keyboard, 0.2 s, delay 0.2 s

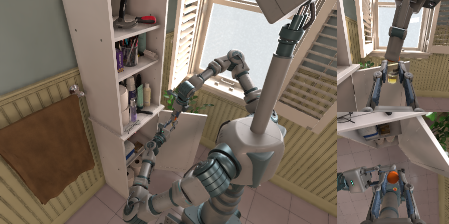R 103 713 809, -17 98 15, 67 0 74, 27. L 99 752 807, 53 -17 83, 85 1 -53, 24. Base. Camera 1638, 6 64 76, 100 -9 0

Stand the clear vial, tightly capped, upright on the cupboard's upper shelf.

R> f1 s1 e19 x11 L> x10
